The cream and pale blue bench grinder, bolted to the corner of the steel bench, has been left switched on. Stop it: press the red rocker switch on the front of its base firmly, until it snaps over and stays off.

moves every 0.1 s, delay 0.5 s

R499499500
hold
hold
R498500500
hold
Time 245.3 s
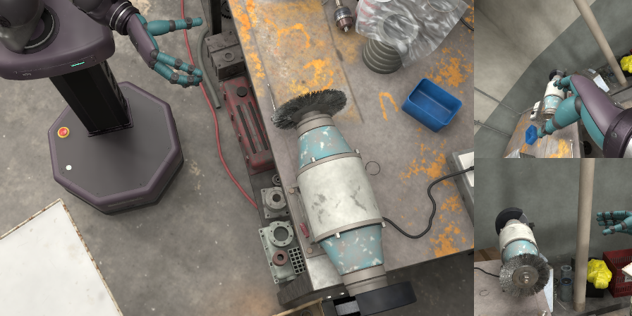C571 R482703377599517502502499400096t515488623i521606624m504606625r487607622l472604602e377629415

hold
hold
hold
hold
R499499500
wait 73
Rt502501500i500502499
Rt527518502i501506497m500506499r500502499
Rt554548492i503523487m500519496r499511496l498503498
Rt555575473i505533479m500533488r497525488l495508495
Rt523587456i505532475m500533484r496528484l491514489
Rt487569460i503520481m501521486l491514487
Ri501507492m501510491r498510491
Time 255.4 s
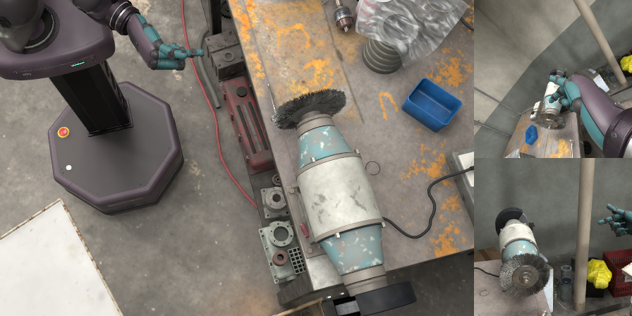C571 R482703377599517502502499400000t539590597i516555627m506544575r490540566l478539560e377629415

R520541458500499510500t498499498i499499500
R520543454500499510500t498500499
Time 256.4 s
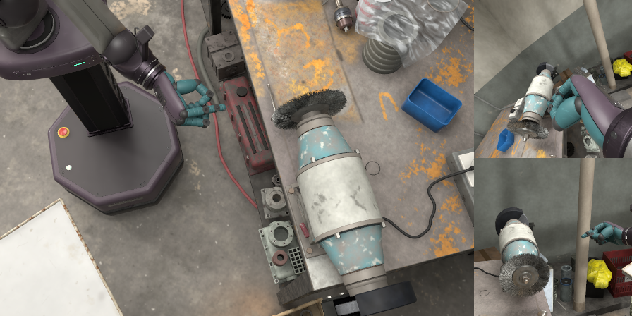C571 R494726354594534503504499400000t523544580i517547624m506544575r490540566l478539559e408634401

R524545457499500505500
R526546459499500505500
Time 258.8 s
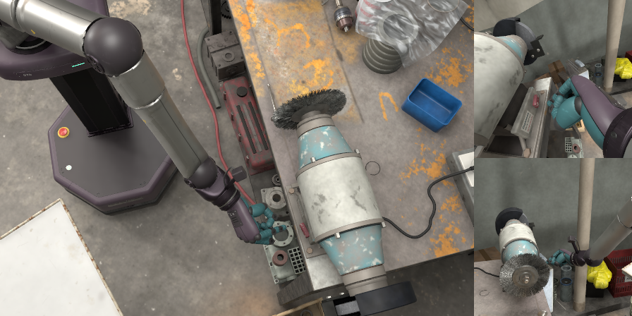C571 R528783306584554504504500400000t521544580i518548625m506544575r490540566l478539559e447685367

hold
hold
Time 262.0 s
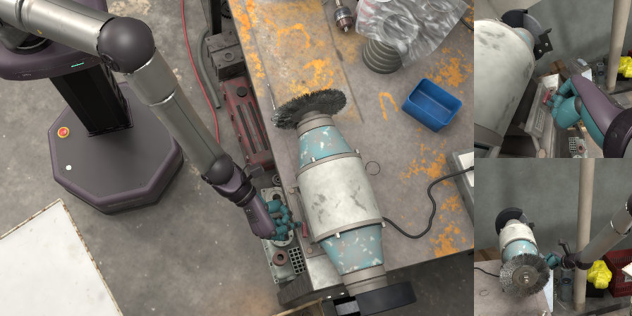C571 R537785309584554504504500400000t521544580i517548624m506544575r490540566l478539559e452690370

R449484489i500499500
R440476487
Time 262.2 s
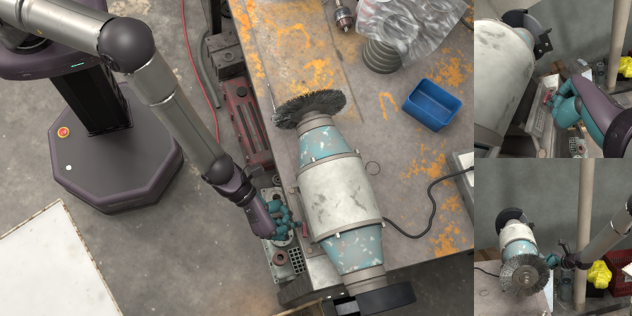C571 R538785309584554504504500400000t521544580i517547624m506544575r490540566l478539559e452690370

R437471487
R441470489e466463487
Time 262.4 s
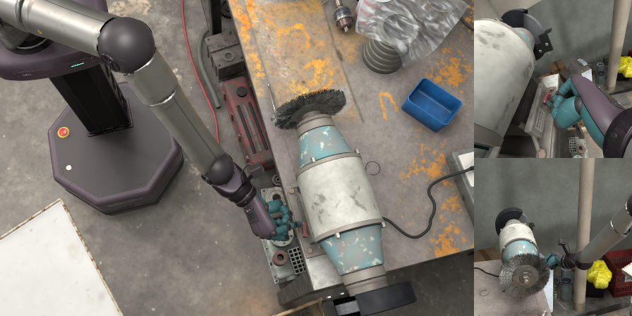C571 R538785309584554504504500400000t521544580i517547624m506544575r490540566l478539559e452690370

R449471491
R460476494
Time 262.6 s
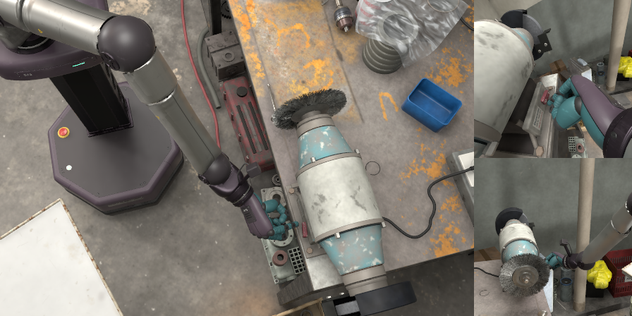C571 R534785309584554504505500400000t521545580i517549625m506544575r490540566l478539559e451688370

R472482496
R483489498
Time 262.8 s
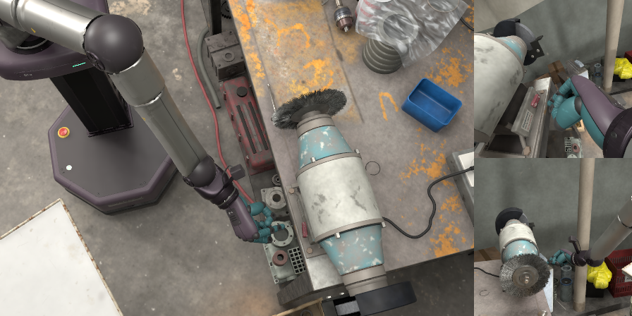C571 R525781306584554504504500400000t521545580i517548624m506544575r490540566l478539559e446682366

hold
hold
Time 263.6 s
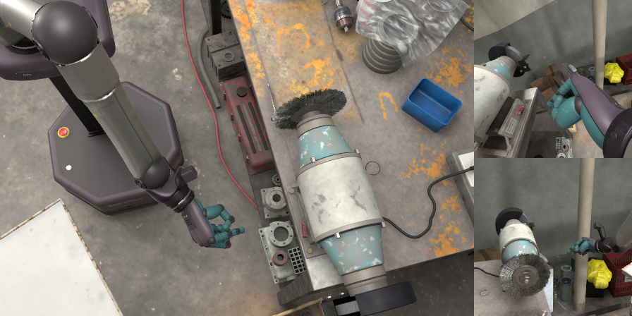C571 R504770302584554504504500400000t521544580i517547624m506544575r490540566l478539559e432668362

Rt495452539i503546500m498544546r498526550l498513541
Rt495450523i503533497m499553533r497563546l494547544
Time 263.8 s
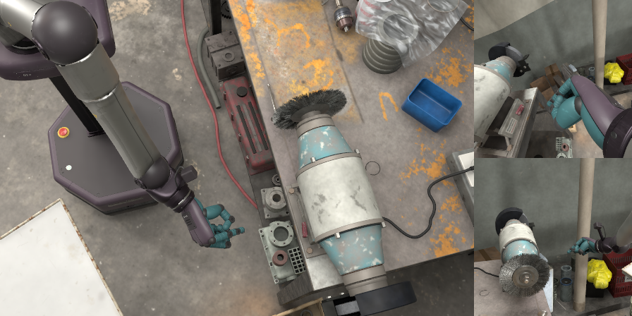C571 R504770302584554504504500400000t521544580i517547624m506544575r490540566l478539559e432668362

Ri504520496m500544514r498564524l492565522
Rt499484497m500523501r500533504l497546501
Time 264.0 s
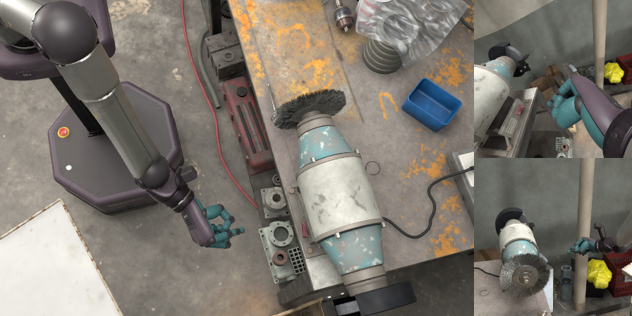C571 R504770302584554504504500400000t521544580i517547624m506544575r490540566l478539559e432668362

Rm500510499r500513498l500521493
Rl501507496
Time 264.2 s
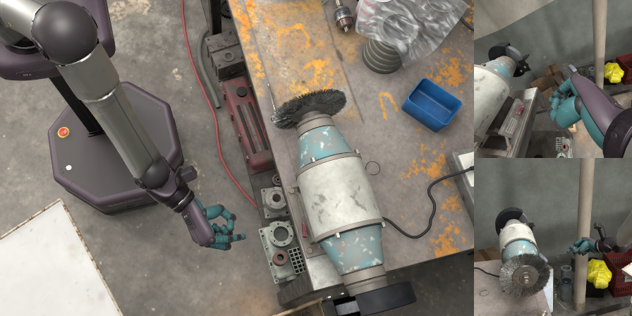C571 R504770302584554504504500400001t520541601i516568629m505545592r490537576l478537565e432668362

Rt500499500m500502500r500505499l500504498
Rl500502499
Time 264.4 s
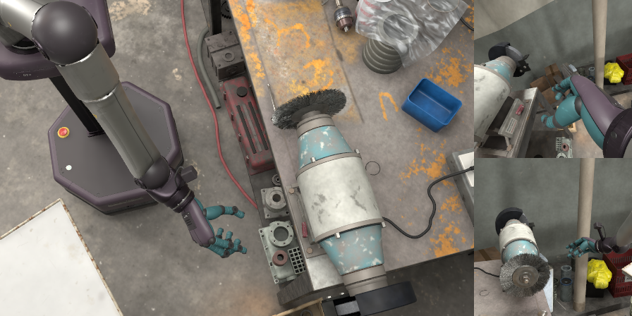C571 R504770302584554504504500400071t516503626i518596627m504582624r488566619l476554603e432668362

hold
hold
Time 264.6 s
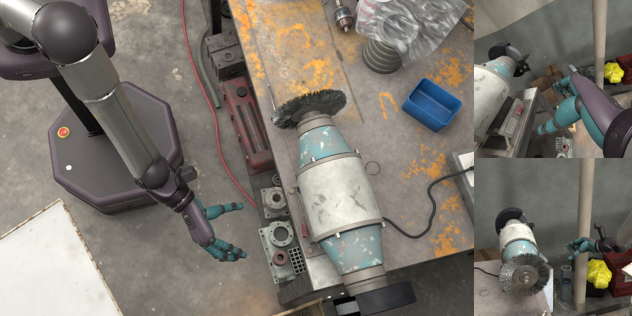C571 R504770302584554504504500400096t515491624i520603625m504602626r487601622l471597606e432668362

hold
hold
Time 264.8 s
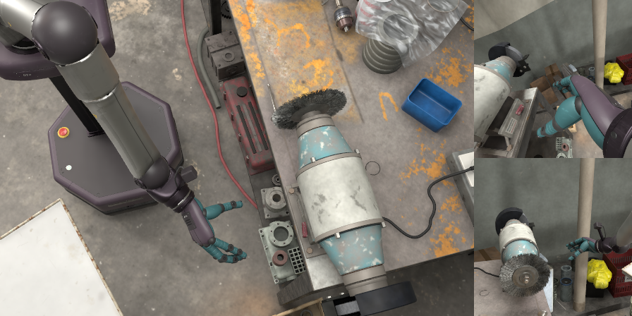C571 R504770302584554504504500400096t515488623i521604625m504605625r487605622l472602603e432668362

hold
hold
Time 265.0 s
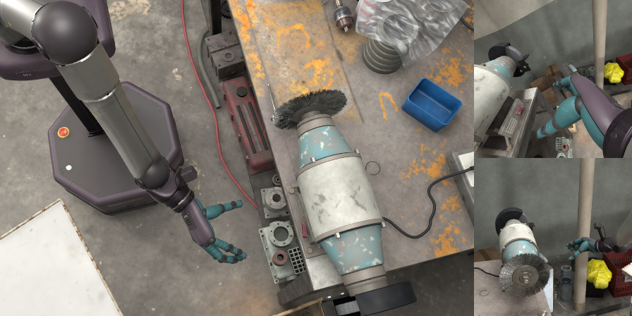C571 R504770302584554504504500400096t515487623i521604625m504606625r487607621l472604602e432668362

hold
hold
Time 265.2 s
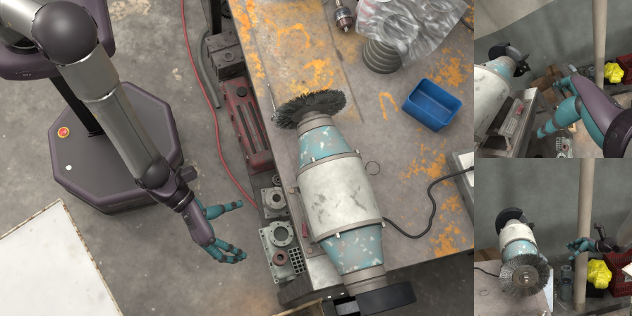C571 R504770302584554504504500400096t515488623i521604625m504607625r487607621l472604602e432668362

hold
hold
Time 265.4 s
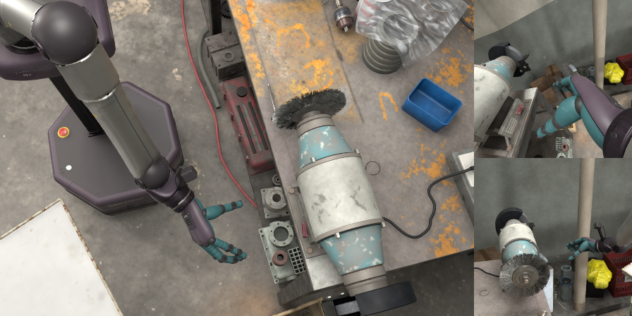C571 R504770302584554504504500400096t515488623i521604625m504607625r487607621l472604602e432668362

hold
hold
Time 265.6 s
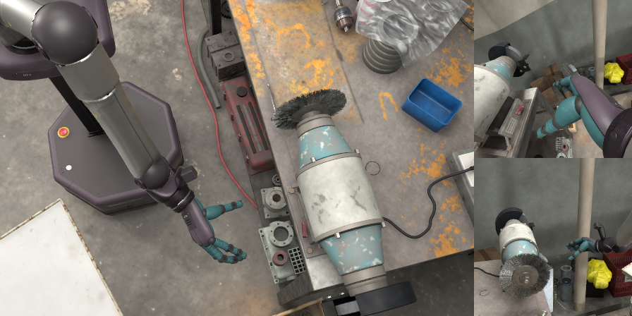C571 R504770302584554504504500400096t515488623i521604625m504607625r487607621l472604602e432668362

hold
hold
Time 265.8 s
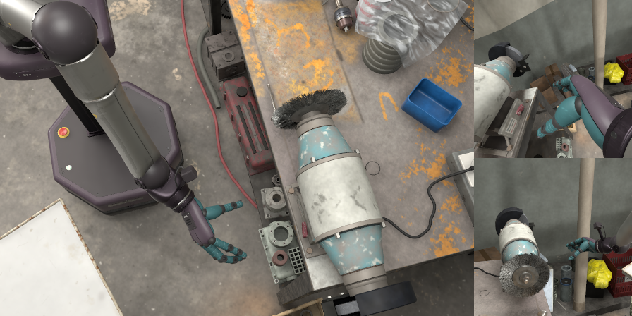C571 R504770302584554504504500400096t515488623i521604625m504607625r487607621l472604602e432668362

hold
hold
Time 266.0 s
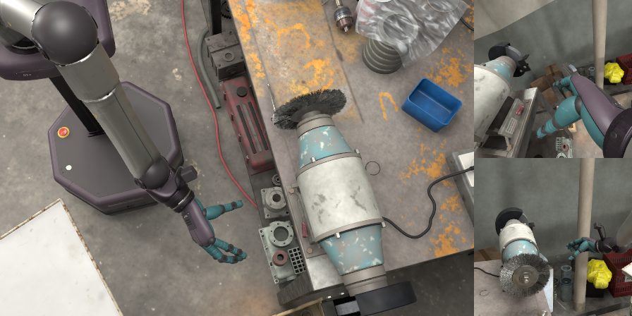C571 R504770302584554504504500400096t515488623i521604625m504607625r487607621l472604602e432668362

hold
hold
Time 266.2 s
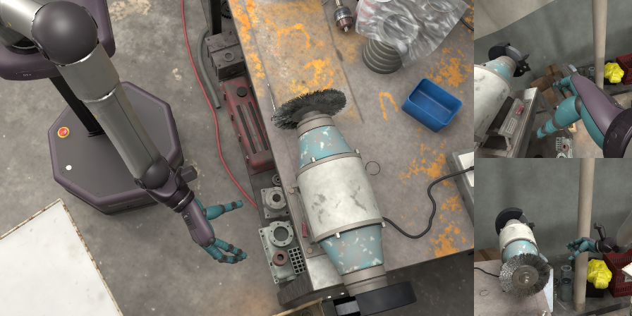C571 R504770302584554504504500400096t515488623i521604625m504607625r487607621l472604602e432668362

hold
hold
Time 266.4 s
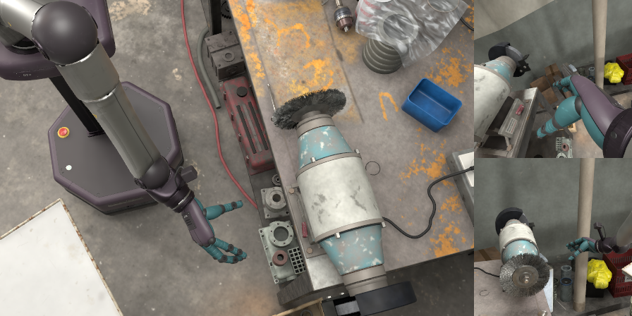C571 R504770302584554504504500400096t515488623i521604625m504607625r487607621l472604602e432668362

hold
hold
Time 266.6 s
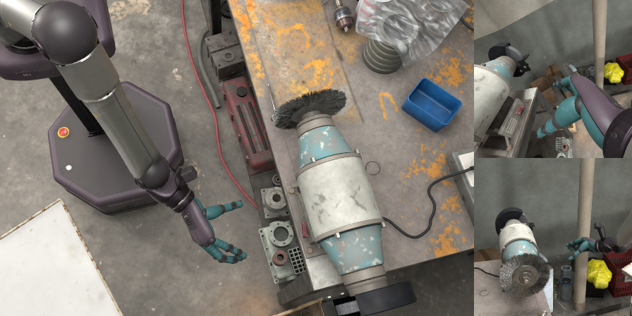C571 R504770302584554504504500400096t515488623i521604625m504607625r487607621l472604602e432668362

hold
hold
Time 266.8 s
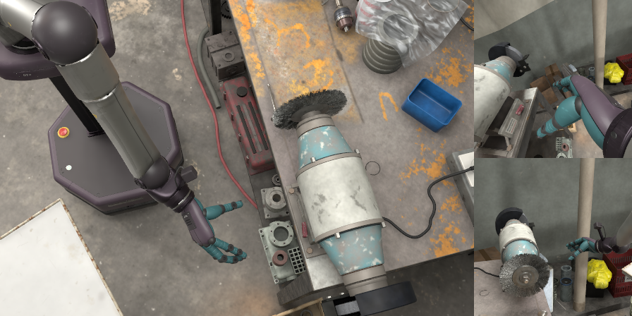C571 R504770302584554504504500400096t515488623i521604625m504607625r487607621l472604602e432668362

hold
hold
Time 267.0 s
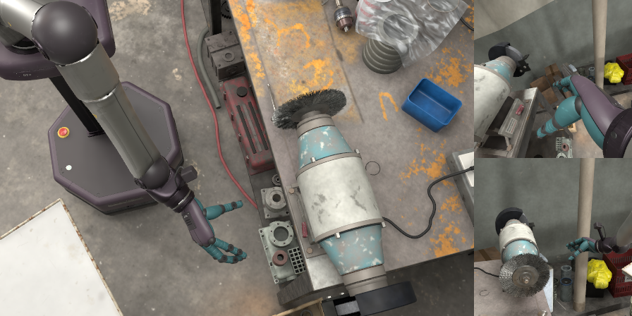C571 R504770302584554504504500400096t515488623i521604625m504607625r487607621l472604602e432668362

hold
hold
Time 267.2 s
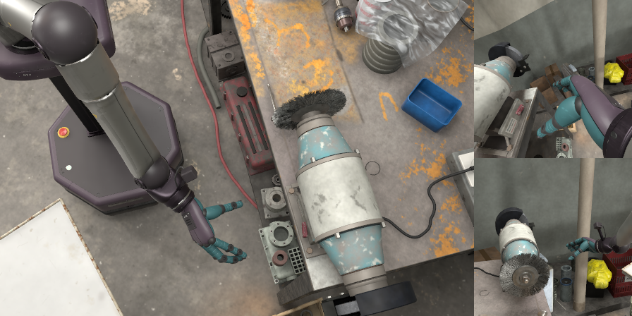C571 R504770302584554504504500400096t515488623i521604625m504607625r487607621l472604602e432668362

done
